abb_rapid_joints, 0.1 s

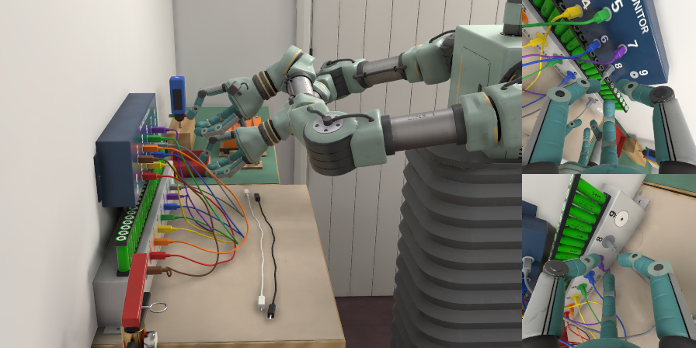R joints 68 43 -86 112 34 -84 -72, 642 -195 109, 87 -1 -49, -49 1 -87, 27, tips 0 -21 147, 19 11 147, -19 11 147. L joints 76 -4 -71 87 53 -118 -67, 655 -97 244, 87 2 -49, 49 2 87, 26, tips 0 21 147, 18 -11 147, -18 -10 147. Torso joints 419. Base. Camera 549 1194 635, -2 -93 -37, -100 2 0
T_ROB_R: MoveAbsJ [67.6,42.5,-85.8,112.4,34.0,-84.0,-71.8], vmax, fine, tool0;
T_ROB_R: g_MoveTo 26.9;
T_ROB_R: Set_thumb [0.0,-21.1,146.6];
T_ROB_R: Set_index [18.7,10.7,146.7];
T_ROB_R: Set_middle [-18.7,10.7,146.7];
T_ROB_L: MoveAbsJ [76.0,-3.6,-71.5,86.8,52.8,-118.0,-67.0], vmax, fine, tool0;
T_ROB_L: g_MoveTo 26.2;
T_ROB_L: Set_thumb [0.0,21.3,146.8];
T_ROB_L: Set_index [18.0,-10.8,146.9];
T_ROB_L: Set_middle [-18.1,-10.5,147.0];
Set_torso [419.4];
Set_base [0.0,0.0,0.0];

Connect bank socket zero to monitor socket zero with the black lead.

T_ROB_R: MoveAbsJ [73.1,42.5,-83.1,118.7,57.6,-101.3,-65.3], vmax, fine, tool0;
T_ROB_R: Set_index [18.8,10.7,146.7];
T_ROB_R: Set_middle [-18.8,10.9,146.7];
T_ROB_L: MoveAbsJ [73.4,-3.3,-61.2,94.0,75.7,-146.8,-50.5], vmax, fine, tool0;
T_ROB_L: Set_thumb [0.0,21.4,146.8];
T_ROB_L: Set_index [18.1,-10.7,146.9];
T_ROB_L: Set_middle [-18.2,-10.4,147.0];
Set_base [0.2,0.0,0.0];
